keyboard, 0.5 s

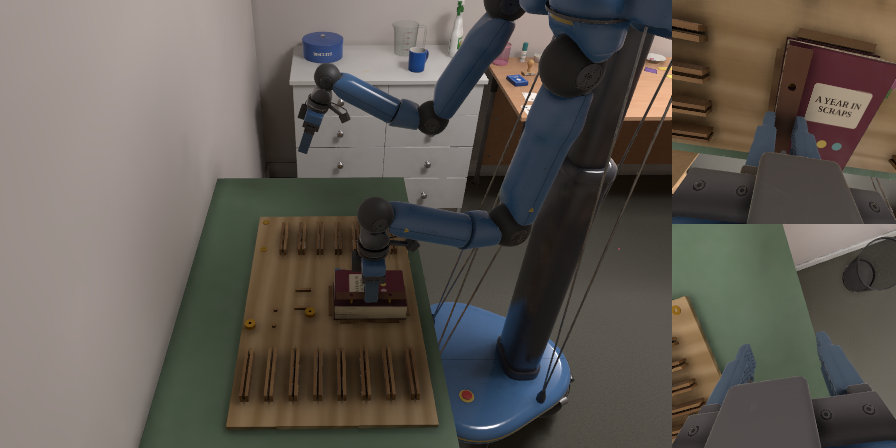R -92 809 1430, -31 95 4, 12 0 99, 70. L 80 878 860, 0 100 0, -1 0 100, 21. Base. Camera 973, 0 62 79, 100 0 0

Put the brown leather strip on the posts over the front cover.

L> f12 w1 x21
